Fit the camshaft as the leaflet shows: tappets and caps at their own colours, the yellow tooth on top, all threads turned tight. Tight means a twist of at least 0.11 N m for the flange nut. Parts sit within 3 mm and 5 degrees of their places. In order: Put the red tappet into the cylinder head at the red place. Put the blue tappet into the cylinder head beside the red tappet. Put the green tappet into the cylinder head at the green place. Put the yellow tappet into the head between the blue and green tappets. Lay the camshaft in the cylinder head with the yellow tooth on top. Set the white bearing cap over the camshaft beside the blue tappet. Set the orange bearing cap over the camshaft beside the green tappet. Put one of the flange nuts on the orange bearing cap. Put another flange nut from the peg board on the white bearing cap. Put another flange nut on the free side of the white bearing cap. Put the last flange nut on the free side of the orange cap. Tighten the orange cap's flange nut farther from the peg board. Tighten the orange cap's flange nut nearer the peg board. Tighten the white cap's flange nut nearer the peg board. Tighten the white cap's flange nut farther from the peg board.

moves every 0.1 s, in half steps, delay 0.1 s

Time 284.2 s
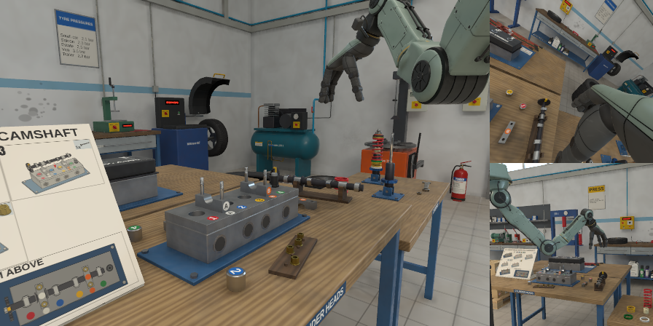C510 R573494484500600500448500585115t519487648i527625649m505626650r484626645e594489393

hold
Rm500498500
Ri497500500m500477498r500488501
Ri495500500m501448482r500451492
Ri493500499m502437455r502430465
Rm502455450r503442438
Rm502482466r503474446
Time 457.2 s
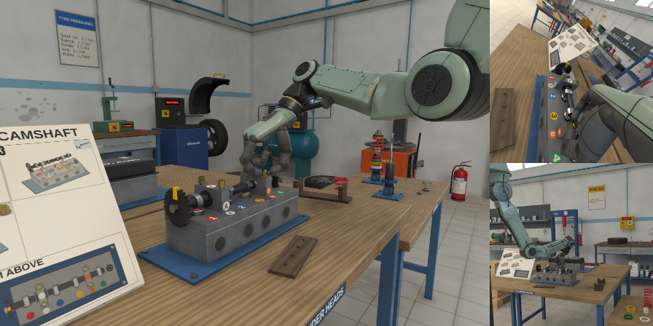C510 R512543430500600500404500471007t523538628i524576631m508553589r487548579e575494366

R477500499t500499500
R491498470
R508498455
R522500467
R524502489t505503499
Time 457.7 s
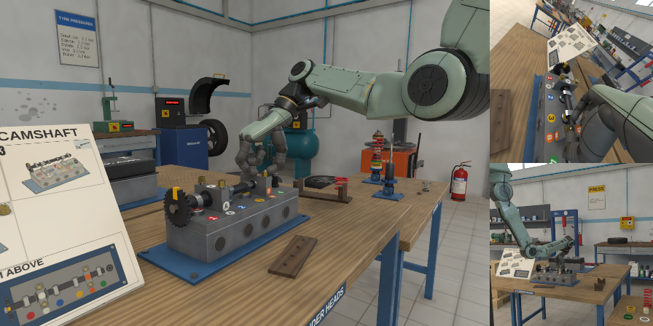C510 R512542425500600500404500471009t521536629i524576631m508553589r487548579e576496362

R507502522t502502499
R490502541t500501500
R479500529t499500500
R477498502
R490498472
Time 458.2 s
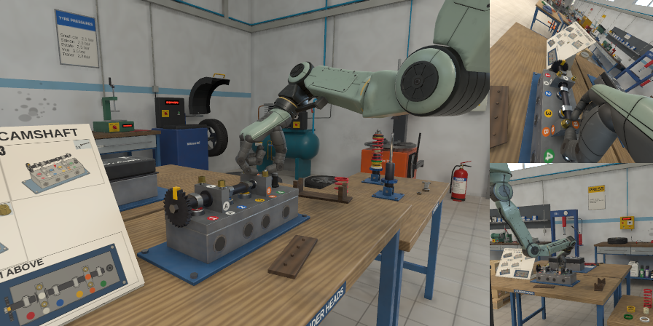C510 R510543430500600500404500471008t522537629i524576631m508553589r487548579e574494367

R510498456
R522500467
R524502489t506503499
R509502523t503502499
R491502542t500501500
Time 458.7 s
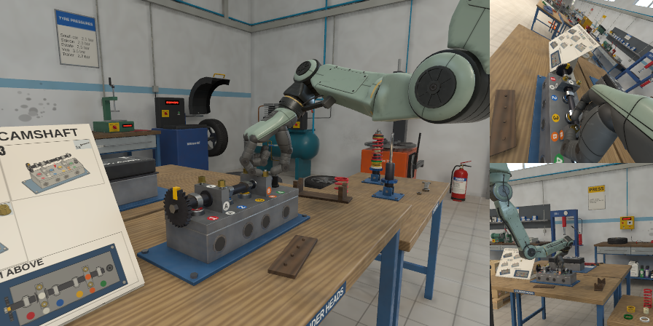C510 R513542427499600500404500471008t523537629i524576631m508553589r487548579e577495363

R479500529t499500500
R476500501
R490498472
R508498455
R520500465
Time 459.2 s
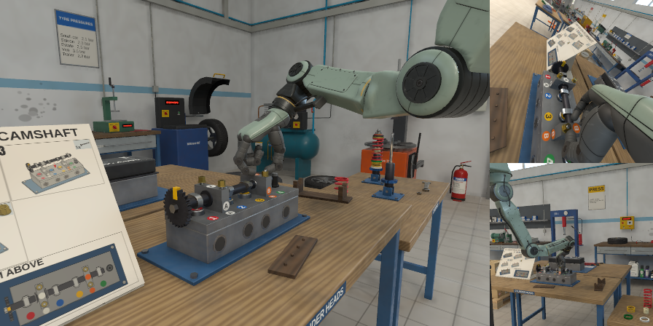C510 R511542427500600501404500472011t518534630i524576631m508553589r487548579e575495363

R522502488t506504498
R509500523
R491502542t500500499
R479500529t499499500
R477500502
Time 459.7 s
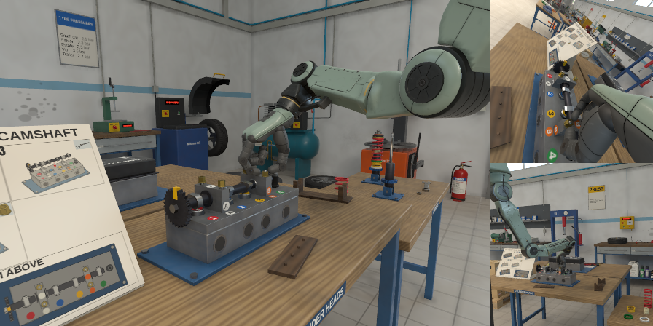C510 R511543431500600500404500471008t523537628i524576631m508553589r487548579e575494367

R491498470
R508498455
R522500467
R526502486t508503499
R508500520t504502499
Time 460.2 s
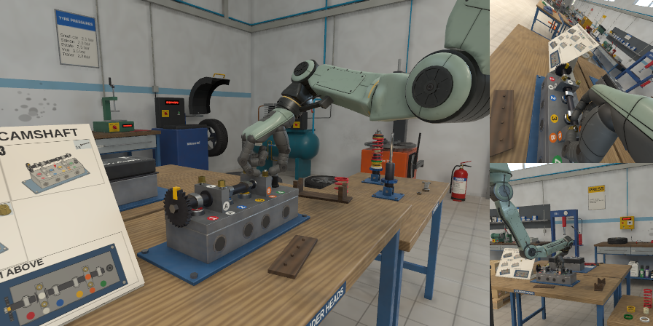C510 R513542425499600500404500471009t522537629i524576631m508553589r487548579e577496362

R490500541t501501500
R477502531t499500500
R476502503
R491498470
R509496453
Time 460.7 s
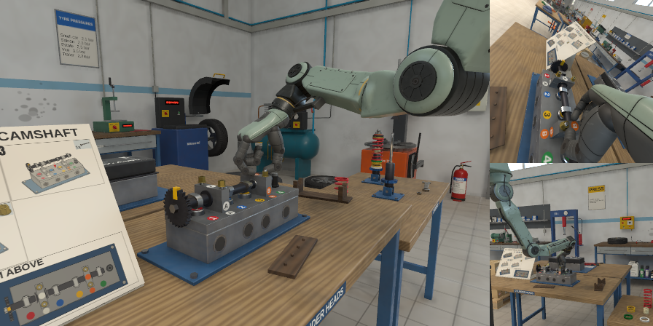C510 R509543429500600500404500472010t520535629i524576631m508553589r487548579e575494365

R518498469
R518502488t506503498
R508502510
R500502519
R497500515
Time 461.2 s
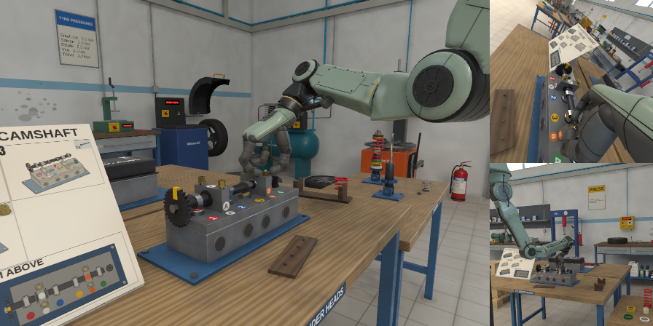C510 R512543427500600500404500471008t523537628i524576631m508553589r487548579e576495363

hold
hold
hold
Rt499500501
hold
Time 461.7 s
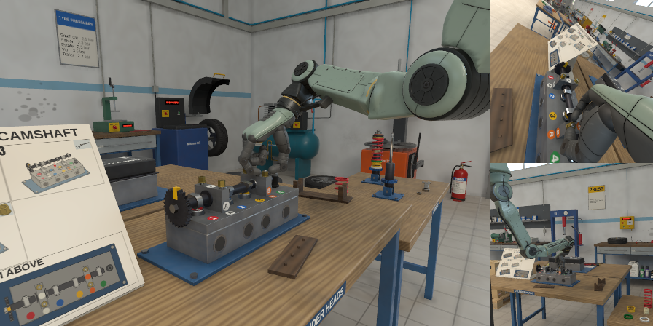C510 R512542428500600500404500472008t523537629i524576631m508553589r487548579e576495364

Rt500502500i501496500
R500500500500502500500t500504500i501495500
Ri500495500
R500500500500504500500t500500499i500495500
R500500500500506500500i500499500
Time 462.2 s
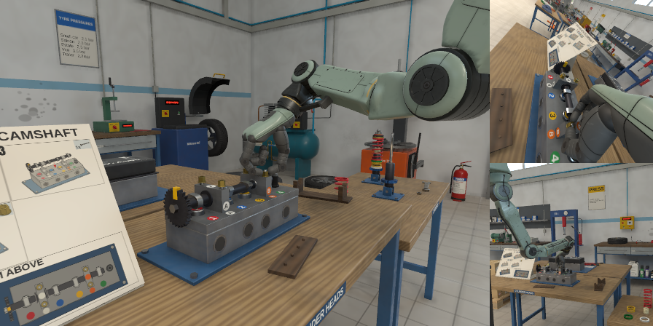C510 R512542428500600500404500473003t522539629i524570631m508553589r487548579e576495363

R500500500500506500500t501507496i502493496m500500499r500500499
R500500500500510500500t502516492i503485490m500500496r500500497
R502500501500516500500t503522489i504480487r500500496
R503498499500534500500m500500496
R503498499500558500500t503521489i504480488m500500496r500500497
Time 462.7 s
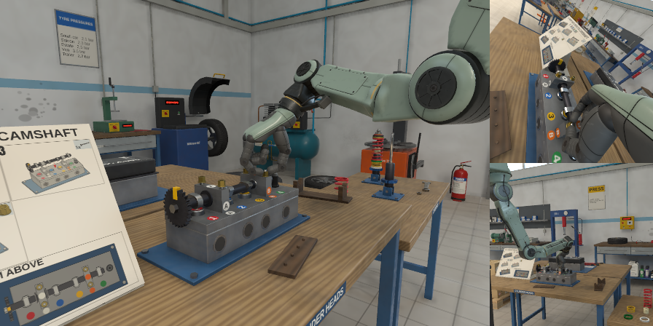C510 R512543428500600500400500490000t522542628i525569630m508553585r487548575e578497359

R501500498500572500500m500500496r500500497
R501500498502572501500i504480487m500500496r500500497
R503500499502568501500m500500496r500501497
R502500501500566500500
R502500501500562500500t507521488m500500497r500501497
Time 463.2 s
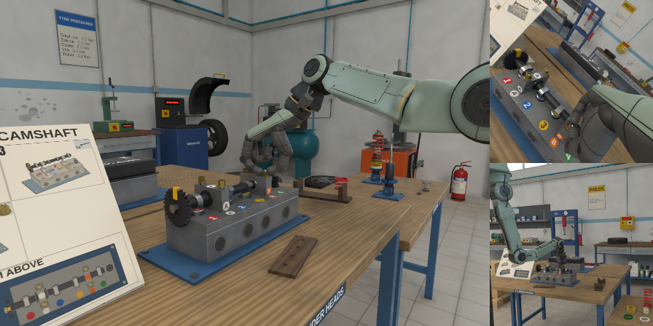C510 R513542428500600500415500553000t518542628i525569631m508553579r487549571e583502343

R502500501501560498500
R503500502501560498500t509521488m500501498r500501498
R503500502500558500500
R503500502500538500500t511522488r500502499
hold
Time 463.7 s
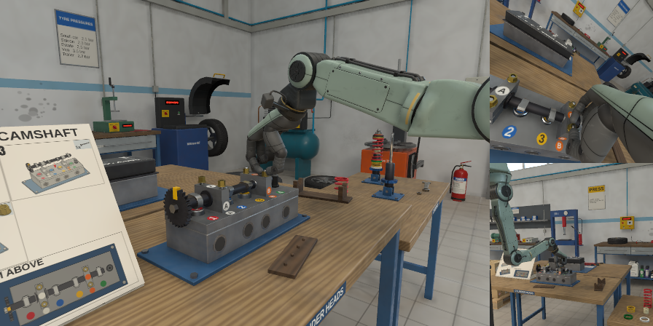C510 R512542427500600500451499587001t516541628i525569631m508554576r487551568e584503337

R505500503500504500500
hold
hold
R507502504498498499500t510518491i503483489
R507502504498496499500t504507497i501493496
R507502504499494497500t499500500i499500500
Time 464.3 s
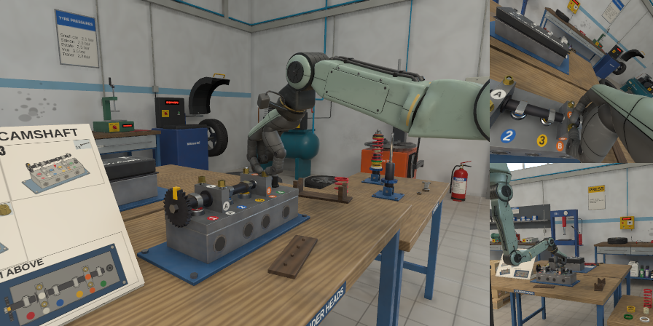C510 R513542428499600501451499587001t517541628i526569631m508554576r487552568e584503337

R505502503498492499500t499499500i499501500
R503502502498486499500t499499500i500502500
R502502501500478500500t500498500
R498502499500462500500t500497500i500503500
R498500499500446500500t502496500i499506500m500499503r500499503
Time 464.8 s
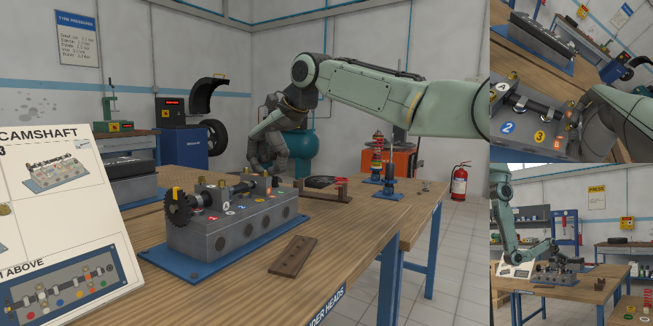C510 R513543428500600501438500579004t516540628i525571631m508554576r487552568e584503339

R499498502500438500500t504498501i499505500m500499508r500498507
R499500502498436499500t505499501m500498509r500497508
R499500502497434501500m500499508r500498507
R497500501499430502500t503500500m500500505r500499505
R497500501500436500500m500501504
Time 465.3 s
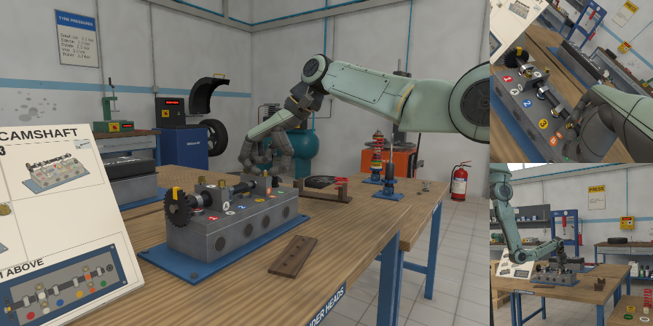C510 R513543428500600500404500529008t521537629i524576631m508552587r487548577e581500350

R497498501500464500500
R500498500r500500501
Ri500499499
R501500498498500499500
hold
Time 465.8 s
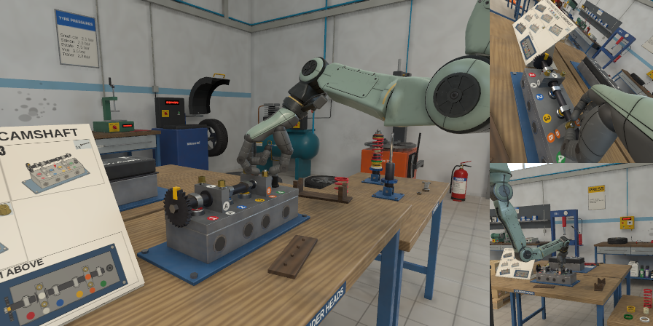C510 R513542428500600501400500506008t522537629i524576631m508553589r487548580e580499355

hold
Rt500502500i500498500
R500500500500502500500t500504500i500495500
R500500500500504500500
R498500499500504500500t500503500i501495500
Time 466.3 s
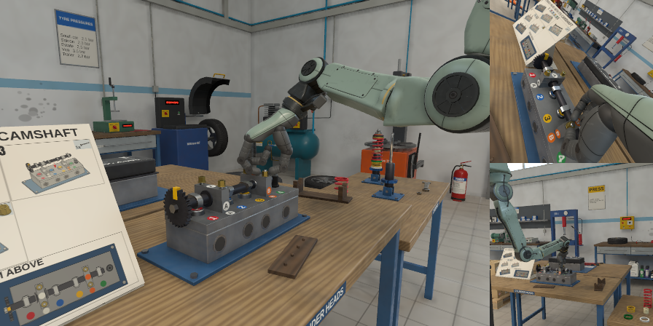C510 R513543428500600500400500507004t522539629i524572630m508553589r487548580e580499354

R498500499500506500500t500498499i501495500
R500500500500508500500t501503498i501497498
R500500500500514500500t502512494i502490494m500500497r500500497
R501500498500522500500t502520490i503483489m500499496r500500496
R501498498500540500500t503521489i504482489
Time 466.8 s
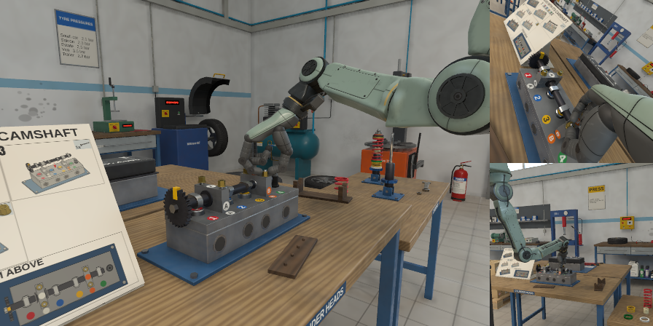C510 R513543428500600500401500517001t523540628i525569630m508553588r487548578e581500351

R501498498500558500500t503522489i503480488m500500496r500500496
R501498498502564501500m500500496
R501498498502564501500t505522488m500500496r500500497
R501500498500562500500m500500496r500501497
R503500499500560500500
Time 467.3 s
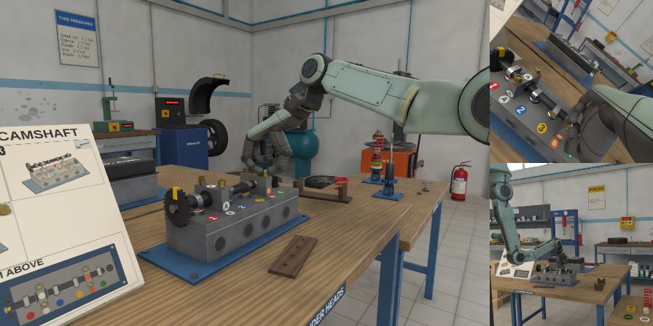C510 R513542428500600500425500566000t518542628i526569631m508552581r487548573e584503340

R503502499501560498500t509522487i503479486m500500496r500501497
R503502499501560498500
R499502497500546500500m500501498r500501498
R498502499500522500500
Rt510522487m500502499r500502499
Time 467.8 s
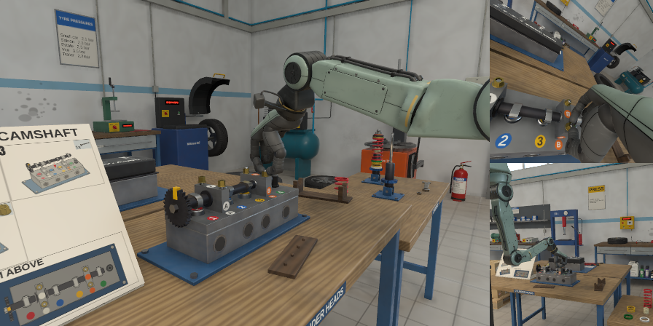C510 R514542428500600500464499593000t517542628i525568631m508553577r487550569e584503337

hold
hold
Rt505512494i502489494
Rt499500500i500499500m500499500r500499500
Rt500499500i500501500
Rt500499500
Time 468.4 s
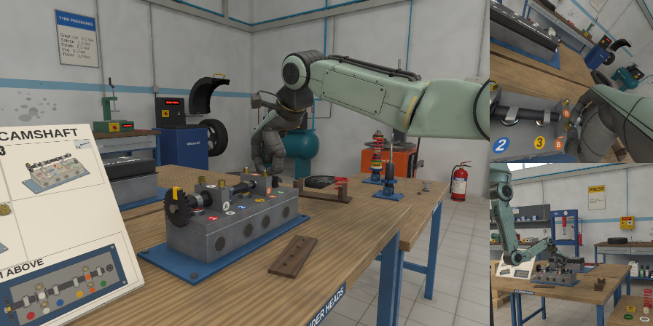C510 R514542428500600501465499594001t517541629i525569631m508554576r487551568e583503337

Rt501499500i500501500
Rt501499500i500501500
Rt501495500i499505500m500500501r500500501
R498500499t503494500i498507499m500499507r500498506
Rt504496500r500497507
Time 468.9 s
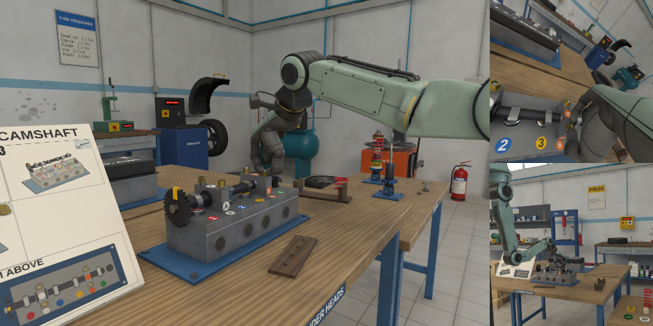C510 R513542428500600500465500594009t518536629i524574631m508553578r487550570e583503337

Rt503501500i499502500m500500507r500498507
Rm500500507r500500506
Rt501502500i500499500
R500496500500492500500m499500504
R500488500500476500500r500500501
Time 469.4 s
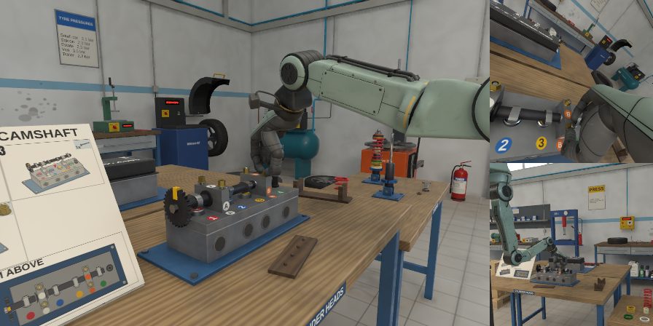C510 R513542428500600500463500593008t522537629i524576630m508552589r487549579e583503337

R500478500500466500500
R499470502500464500500
R493472493500464500500
R479484477500464500500
R466492461500464500500
